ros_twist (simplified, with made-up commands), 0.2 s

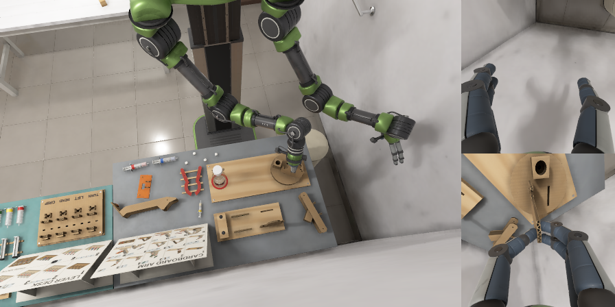R 526 252 992, 2 26 -97, -87 48 11, 0, tips 0 -8 144, 12 9 146, -12 8 146. L 532 686 992, 33 34 -88, -94 6 -33, 126, tips 0 75 145, 12 -74 147, -12 -74 147. Base. Camera 855 -88 2096, -36 5 -93, 18 98 -1

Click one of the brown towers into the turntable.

right_twist: {linear: {x: 0.000, y: 0.000, z: 0.000}, angular: {x: 0.00, y: 0.00, z: 0.00}}
right_gripper: {position: 0.000}
right_thumb: {thumb_x: 0.000, thumb_y: 0.000, thumb_z: 0.000}
right_index: {index_x: 0.000, index_y: 0.000, index_z: 0.000}
right_middle: {middle_x: 0.000, middle_y: 0.000, middle_z: 0.000}
left_twist: {linear: {x: 0.000, y: 0.000, z: 0.000}, angular: {x: 0.00, y: 0.00, z: 0.00}}
left_gripper: {position: 0.126}
left_thumb: {thumb_x: 0.000, thumb_y: 0.000, thumb_z: 0.000}
left_index: {index_x: 0.000, index_y: 0.000, index_z: 0.000}
left_middle: {middle_x: 0.000, middle_y: 0.000, middle_z: 0.000}
cmd_vel: {linear: {x: 0.000, y: 0.000}, angular: {z: 0.00}}
